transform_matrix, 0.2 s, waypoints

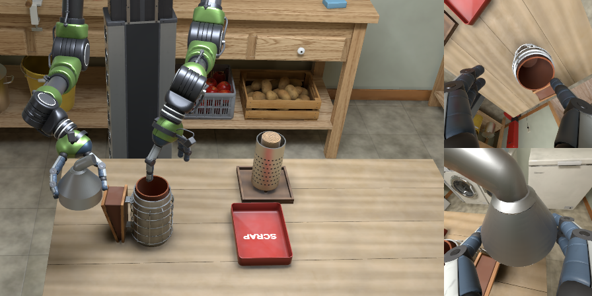R 730 -289 1115, 85 3 -53, 4 -100 0, 101, tips 0 -59 146, 12 59 147, -12 59 147. L 682 -57 1118, 0 1 -100, 56 -83 -1, 110, tips 0 64 145, 12 -63 147, -12 -63 146. Base. Camera 1987 -339 2220, -75 25 -61, 26 96 8
right matrix: 0.531 0.036 0.847 0.730 0.016 -0.999 0.032 -0.289 0.847 -0.003 -0.531 1.115; gripper: 0.101; thumb: 0.000 -0.059 0.146; index: 0.012 0.059 0.147; middle: -0.012 0.059 0.147
left matrix: 0.828 0.561 -0.004 0.682 0.561 -0.828 0.012 -0.057 0.003 -0.012 -1.000 1.118; gripper: 0.110; thumb: 0.000 0.064 0.145; index: 0.012 -0.063 0.147; middle: -0.012 -0.063 0.146
base: 0.000 0.000 0.000

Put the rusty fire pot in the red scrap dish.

right matrix: 0.530 0.036 0.847 0.730 0.017 -0.999 0.032 -0.289 0.848 -0.003 -0.531 1.115; gripper: 0.086; thumb: 0.000 -0.031 0.146; index: 0.012 0.034 0.148; middle: -0.012 0.033 0.148
left matrix: 0.867 0.498 0.001 0.696 0.498 -0.867 0.006 -0.098 0.004 -0.005 -1.000 1.107; middle: -0.012 -0.063 0.147
